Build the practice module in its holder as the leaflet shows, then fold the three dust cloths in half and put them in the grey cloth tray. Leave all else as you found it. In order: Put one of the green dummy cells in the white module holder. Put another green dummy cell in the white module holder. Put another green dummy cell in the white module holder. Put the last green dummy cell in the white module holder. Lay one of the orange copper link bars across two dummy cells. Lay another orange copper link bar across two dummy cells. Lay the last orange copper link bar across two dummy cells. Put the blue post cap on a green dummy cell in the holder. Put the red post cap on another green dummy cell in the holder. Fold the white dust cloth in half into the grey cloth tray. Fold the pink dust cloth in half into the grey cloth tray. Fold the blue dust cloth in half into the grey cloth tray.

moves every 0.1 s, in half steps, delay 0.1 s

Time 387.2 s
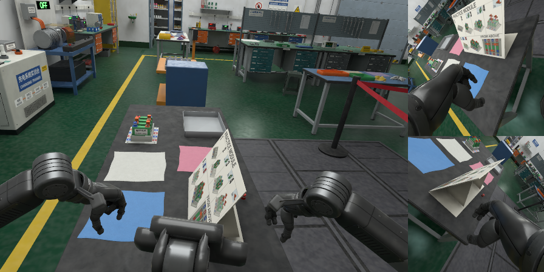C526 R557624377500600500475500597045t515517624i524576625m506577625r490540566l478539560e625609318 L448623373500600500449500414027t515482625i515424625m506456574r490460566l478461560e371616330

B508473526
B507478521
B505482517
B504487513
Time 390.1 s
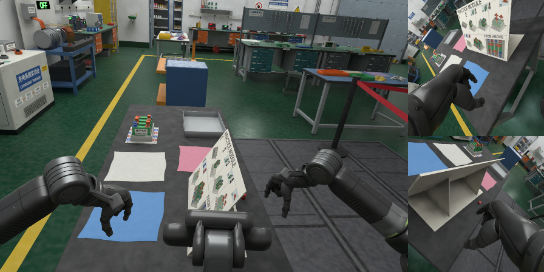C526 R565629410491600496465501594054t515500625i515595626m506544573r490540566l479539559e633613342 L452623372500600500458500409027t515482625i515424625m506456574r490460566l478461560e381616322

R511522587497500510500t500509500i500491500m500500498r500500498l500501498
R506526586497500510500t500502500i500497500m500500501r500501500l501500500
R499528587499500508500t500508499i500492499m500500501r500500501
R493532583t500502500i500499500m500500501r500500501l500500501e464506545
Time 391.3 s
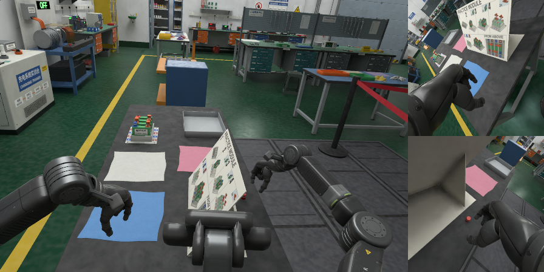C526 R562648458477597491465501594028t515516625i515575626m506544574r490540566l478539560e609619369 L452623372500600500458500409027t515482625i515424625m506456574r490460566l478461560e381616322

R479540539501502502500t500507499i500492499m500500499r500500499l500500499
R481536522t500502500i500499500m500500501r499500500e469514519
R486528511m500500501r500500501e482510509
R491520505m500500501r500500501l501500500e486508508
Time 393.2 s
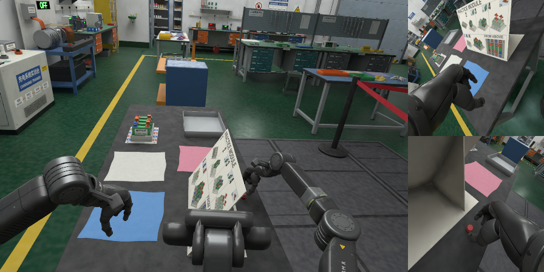C526 R555662468476597491466500594023t515520625i516573626m506543575r490540566l479539559e598625376 L452623372500600500458500409027t515482625i515424625m506456574r490460566l478461560e381616322

R498510497
R498510497
R498510497
R498510497
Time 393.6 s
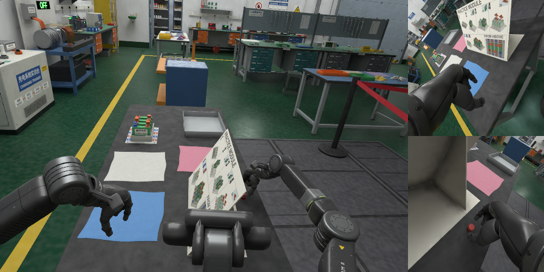C526 R555664468476597491465500594023t515520625i516573626m506543575r490540566l479539559e598627376 L452623372500600500458500409027t515482625i515424625m506456574r490460566l478461560e381616322

R500510497
R500510497
R500512497
R500512497
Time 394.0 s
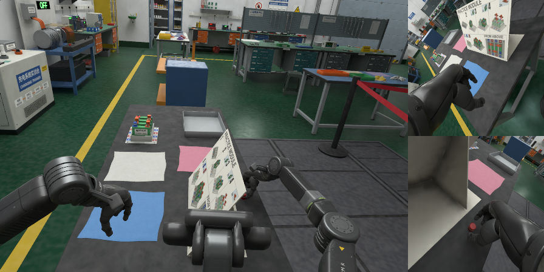C526 R554667468476597491465500594023t515520625i516573626m506543575r490540566l479539559e598628376 L452623372500600500458500409027t515482625i515424625m506456574r490460566l478461560e381616322

R500510497
R500506497
R499504498
hold
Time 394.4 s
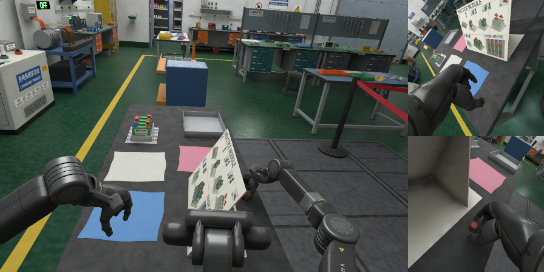C526 R554669468476597491465500594023t515520625i516573626m506543575r490540566l479539559e599629376 L452623372500600500458500409027t515482625i515424625m506456574r490460566l478461560e381616322

hold
hold
Rt500506500i500495500
Rt500512500i500489500
Rt500513500i500487500
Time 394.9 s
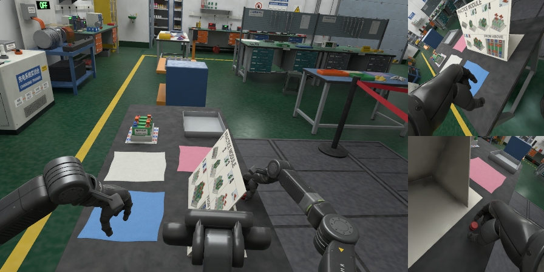C526 R554670468476597491465500594021t515521625i516572626m506543575r490540566l479539559e599629376 L452623372500600500458500409027t515482625i515424625m506456574r490460566l478461560e381616322

Rt500504499i500496499m500500499r500500499
Rt501508498i501492498m500500498r500500498l500500499
Rt501512496i502489496m500500497r500500497l500500497
Ri502489497m500500497r500500497
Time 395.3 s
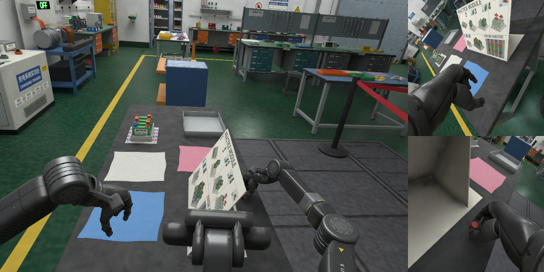C526 R554670468476597491465500594007t515531624i516562625m506544574r490540566l479539559e599629376 L452623372500600500458500409027t515482625i515424625m506456574r490460566l478461560e381616322

Rm500500497r500500497l501500497
Rm500500497r500500497
Rm500500497r500500497l501501498
Rm500500497r500500497l500500498
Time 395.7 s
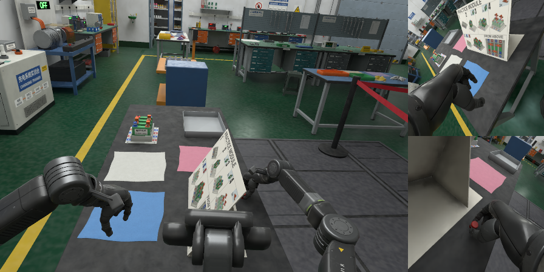C526 R554670468476597491465500594005t515533624i517561625m506544570r490540562l479539555e599629376 L452623372500600500458500409027t515482625i515424625m506456574r490460566l478461560e381616322

hold
Rm500500497r500501497l500500498
hold
Rt502510497m500500497l500501498
hold
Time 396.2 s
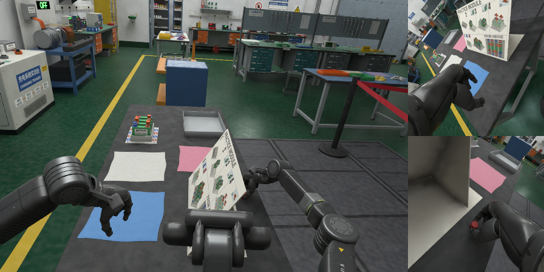C526 R554670468476597491465500594005t515533624i517561625m506544565r490541558l479540552e599629376 L452623372500600500458500409027t515482625i515424625m506456574r490460566l478461560e381616322

Rm500501498r500501499l500501499
hold
R502492496
R503486498r499501499l500501500
R503482498
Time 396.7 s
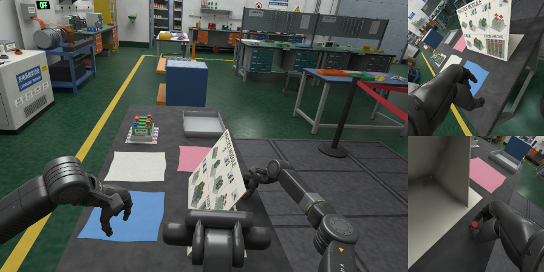C526 R554670468476597491465500594005t515533624i517561625m506545563r490542557l478541551e599629376 L452623372500600500458500409027t515482625i515424625m506456574r490460566l478461560e381616322

R502482499
R500482497
R500482497501502502500
R500482497
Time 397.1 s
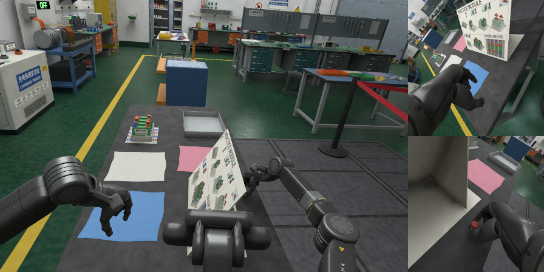C526 R555667468476597491465500594005t515533624i517561625m506545563r490542556l478542551e598628376 L452623372500600500458500409027t515482625i515424625m506456574r490460566l478461560e381616322

R503482498
R506480495
R510476493
R516466488e508480494
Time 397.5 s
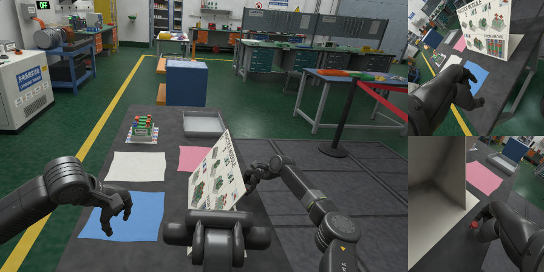C526 R555664468475597492466499594005t515533624i517561625m506545563r490542556l478542551e599627375 L452623372500600500458500409027t515482625i515424625m506456574r490460566l478461560e381616322

R521456481
R527446469
R529440455
R528442441
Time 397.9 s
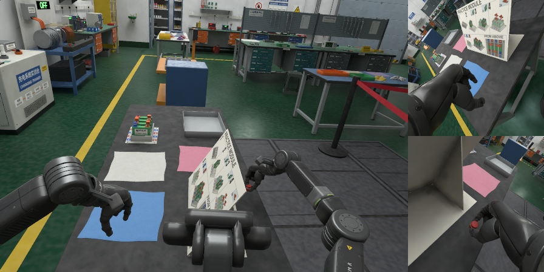C526 R558656465475597492466499594005t515533624i517561625m506545563r490542556l478542551e603623373 L452623372500600500458500409027t515482625i515424625m506456574r490460566l478461560e381616321

R523446432
R520450427
R517454424e553478454
R516454422
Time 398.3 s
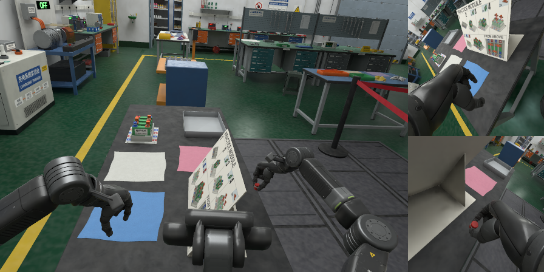C526 R563646453475597492466499594005t515533624i517561625m506545563r490542556l478542551e614619365 L452623372500600500458500409027t515482625i515424625m506456574r490460566l478461560e381616321

R516456419
R515456421
R515456421
R510460421
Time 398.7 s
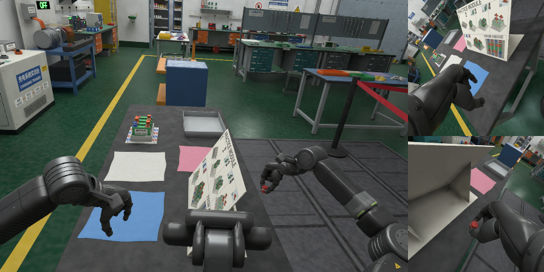C526 R566638439475597492466499594005t515533624i517561625m506545563r490542556l478542551e624616355 L452623372500600500458500409027t515482625i515424625m506456574r490460566l478461560e381616321

R505464418t503510497r500501500
R500468414e528492458
R496472412
R491476413
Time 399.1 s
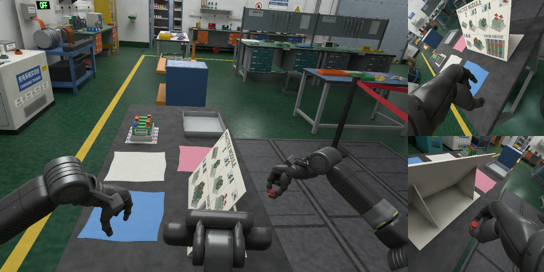C526 R567632424475597492466499594005t517533624i517561625m506545563r490543556l478542551e631616346 L452623372500600500458500409027t515482625i515424625m506456574r490460566l478461560e381616322

R489480413
R487480414
R489480413
R488480419
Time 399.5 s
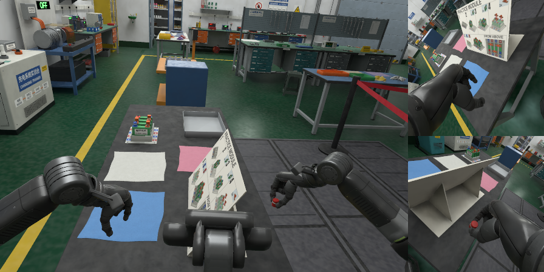C526 R565628407475597492466499594005t517533624i517561625m506545563r490543556l478542551e636617338 L452623372500600500458500409027t515482625i515424625m506456574r490460566l478461560e381616322

R490482425
R491484436t500510497i500489496
R493486448
R494490459e505494484
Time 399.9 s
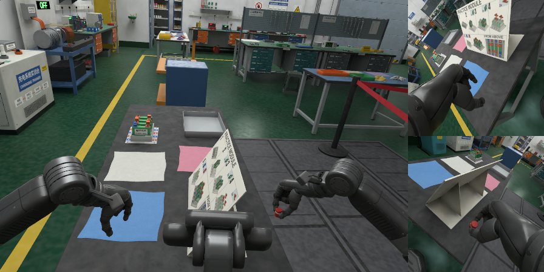C526 R564625393475597492466499594005t517533624i516561625m506545563r490543556l478542551e639618333 L452623372500600500458500409027t515482625i515424625m506456574r490460566l478461560e381616322

R495492471
hold
R500496493
hold
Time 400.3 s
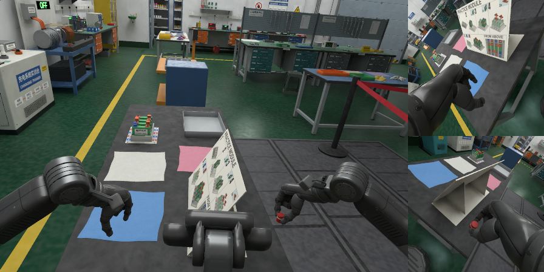C526 R563624387475597492466499594005t516533624i515561625m506545563r490543556l478542551e640617330 L452623372500600500458500409027t515482625i515424625m506456574r490460566l478461560e381616322

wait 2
B499503497
B498508493
B496513488
B495517484
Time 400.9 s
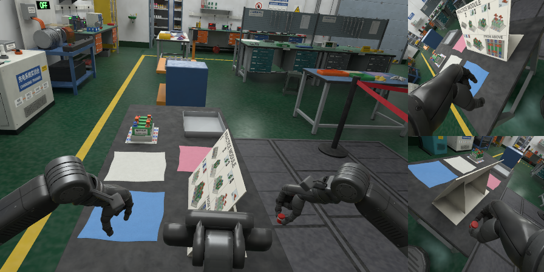C526 R563624386475596492467499594005t516533624i515561625m506545563r490543556l478542551e639617329 L453623372500600500457500410027t515482625i515424625m506456574r490460566l478461560e380616322

B494522479
B493527475
Rt500510498i502489497 B492531471
B490535468
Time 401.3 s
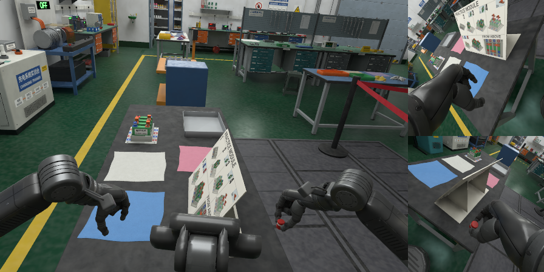C526 R561624380474596493472499596005t516533624i515561625m506545563r490543556l478542551e634617318 L450623372500600500452500412027t515482625i515424625m506456574r490460566l478461560e375616327

B489539464
B489544459
B488548455
B487551453
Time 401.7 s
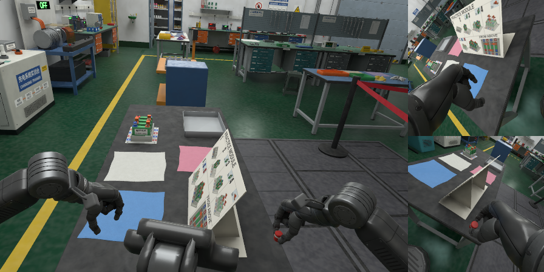C526 R556624369474596496483499598005t516532625i516561625m506545563r490543556l478542551e622617300 L445623373500600500443500418027t515482625i515424625m506456574r490460566l478461560e366616335

B487554450
B486558446
B485561443
B485563442
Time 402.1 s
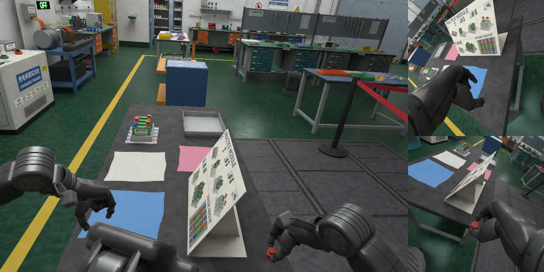C526 R548624354474596500497499600005t515532625i516561625m506545563r490543556l478542551e603617276 L438623375500600500432500427027t515482625i515424625m506456574r490460566l478461560e354616349

B484566440
B484569437
B483571434
B484571433
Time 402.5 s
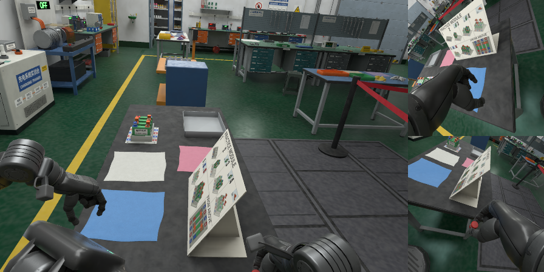C526 R535624339474596505515499599005t515532625i516561625m506545563r490543556l478542551e575617252 L430623378500600500420500440027t515482625i515424625m506456574r490460566l478461560e343616368

B483574431
B483575431
B482576430
B483576430
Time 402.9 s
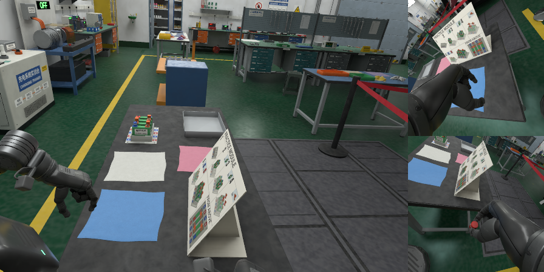C526 R517624324475596510534499594005t515532625i516561625m506545563r490543556l478542551e540617231 L423623383500600500410500457027t515482625i515424625m506456574r490460566l478461560e335616390

B483577429
B483575430
B482576429
B482575430
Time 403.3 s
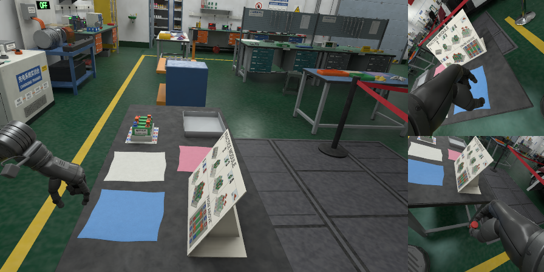C526 R496624313478596514553499585005t515532625i516561625m506545563r490543556l478542551e500617218 L416623390500600500403500476027t515482625i515424625m506456574r490460566l478461560e332616415

B483574432
B483573433
B484572434
B484570436
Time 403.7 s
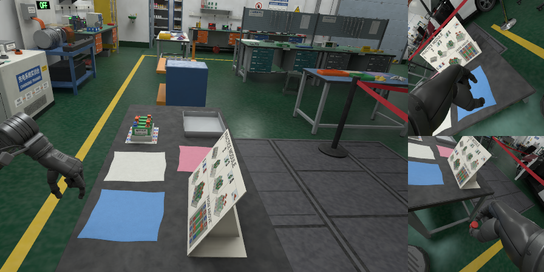C526 R474624307481596519569499573005t515532625i516561625m506545563r490543556l478542551e459617212 L411623398500600500400500496027t515482625i515424625m506456574r490460566l478461560e333616439

B484567438
B484564441
B485562442
B486559445
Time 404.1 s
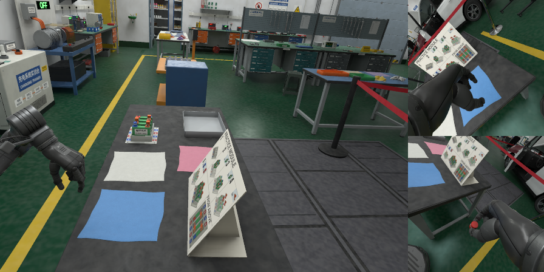C526 R453624305485596522581499559005t515532625i516561625m506545563r490543556l478542551e421617215 L407623406500600500401500514027t515482625i515424625m506456574r490460566l478461560e339616460

B487555448
B487552452
B487549454
B488545458
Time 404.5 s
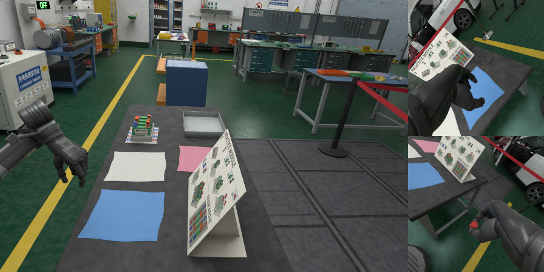C526 R436624306488596524589499546005t515532625i516561625m506545563r490543556l478542551e390617222 L406623414500600500404500529027t515482625i515424625m506456574r490460566l478461560e347616477

B489541462
B491537466
B492533469
B493528473
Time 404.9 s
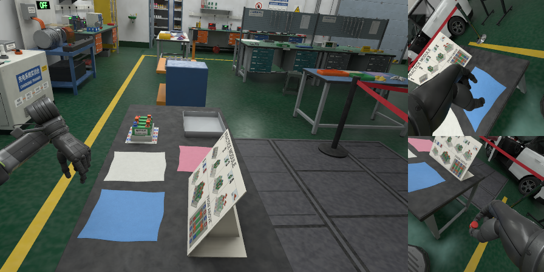C526 R423624309491597525593499536005t515532625i516561625m506545563r490543556l478542551e368617231 L406623419500600500408500540027t515482625i515424625m506456574r490460566l478461560e354616489

B493524478
B494519482
B496515486
B497510491
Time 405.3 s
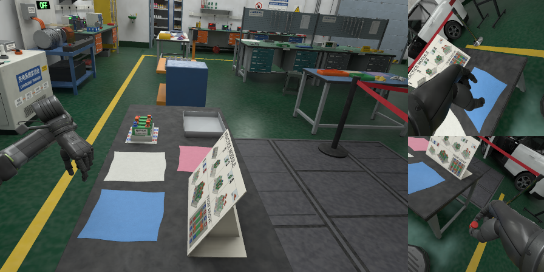C526 R416624311493597525596499529005t515532625i516561625m506545563r490543556l478542551e355617237 L406623422500600500411500546027t515482625i515424625m506456574r490460566l478461560e359616496

B498505496
B500502499
B501504500
B501509500
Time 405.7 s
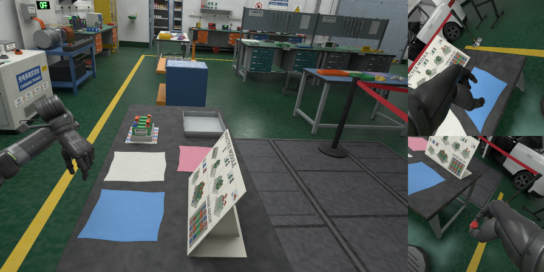C526 R414624312493597525596499528005t515532625i516561625m506545563r490543556l478542551e352617239 L406623423500600500412500548027t515482625i515424625m506456574r490460566l478461560e360616498

B500514500
B500519500
B501524499
B501529499
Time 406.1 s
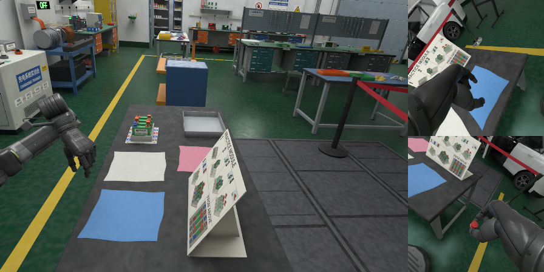C526 R414624317493596526596499528005t515532625i516561625m506545563r490543556l478542551e352617244 L406623428500600500412500548027t515482625i515424625m506456574r490460566l478461560e360616503

Rt501511496i501490497 B501533499
B502537500
B502541499
B502545499
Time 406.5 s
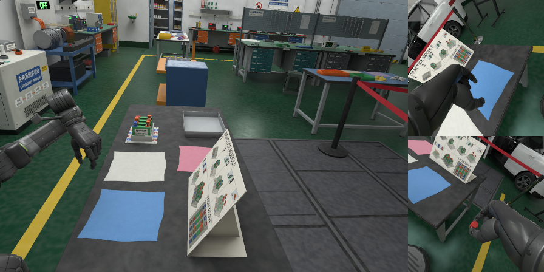C526 R414624330493596526596499527005t515533624i515561625m506545563r490543556l478542551e352617257 L406623441500600500412500548027t515482625i515424625m506456574r490460566l478461560e361616516

B502548499
B502552500
B502556499
B502559499
